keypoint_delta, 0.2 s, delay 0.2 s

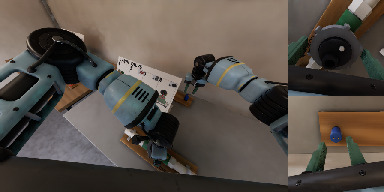R 304 455 451, 0 100 0, -93 1 38, 40. L 57 471 113, 0 100 0, 17 0 99, 107. Base. Head 5 48. Camera 555, 0 74 67, 100 0 0

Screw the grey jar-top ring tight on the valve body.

R500500500 L500499501398502472601500525 B500500500 E501500
